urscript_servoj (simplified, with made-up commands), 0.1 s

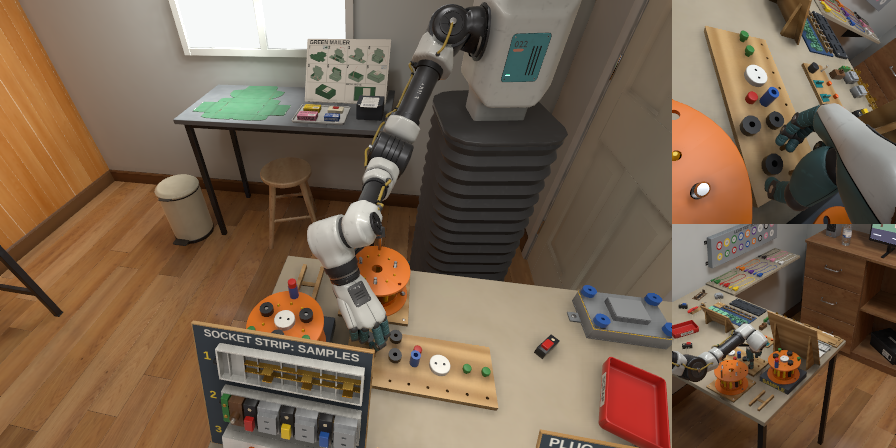R joints 37 25 61 48 -75 -49, 581 -376 50, -1 0 -100, 81 59 0, 39, tips 15 20 124, 24 74 125, 6 74 125, -10 40 66, -22 39 60. Torso joints 387. Base. Camera 978 -398 685, -76 -6 -65, -5 100 -4
servoj([0.6535, 0.4320, 1.0579, 0.8299, -1.3036, -0.8617])
rq_move(151)
set_thumb([0.015, 0.020, 0.124])
set_index([0.024, 0.074, 0.125])
set_middle([0.006, 0.074, 0.125])
set_ring([-0.010, 0.040, 0.066])
set_little([-0.022, 0.039, 0.060])
set_torso([0.387])
set_base([0.000, 0.000, 0.0000])

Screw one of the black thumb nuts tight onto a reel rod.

servoj([0.6587, 0.4290, 1.0446, 0.8277, -1.2980, -0.8685])
rq_move(150)
set_ring([-0.010, 0.040, 0.067])
set_little([-0.021, 0.039, 0.059])
